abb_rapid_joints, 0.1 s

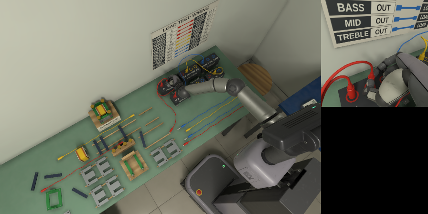R joints 96 9 38 62 47 44 -7, 715 -85 83, 62 33 -71, 47 -88 1, 2, tips 15 28 90, 15 47 92, 6 38 52, -8 37 46. Torso joints 796. Base. Camera 224 442 1329, 28 -28 -92, -68 -73 1
MoveAbsJ [95.7,8.7,37.5,62.0,46.9,44.1,-6.7], vmax, fine, tool0;
g_MoveTo 2.2;
Set_thumb [15.1,28.0,90.3];
Set_index [15.4,47.3,92.1];
Set_middle [5.7,38.4,52.1];
Set_ring [-8.2,36.7,46.5];
Set_torso [795.8];
Set_base [0.0,0.0,0.0];

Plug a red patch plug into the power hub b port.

MoveAbsJ [94.9,8.2,37.5,61.1,47.0,43.9,-6.8], vmax, fine, tool0;
g_MoveTo 0.0;
Set_thumb [17.1,46.5,79.8];
Set_index [19.3,30.8,80.7];
Set_middle [5.7,38.5,52.0];
Set_ring [-8.2,36.7,46.4];
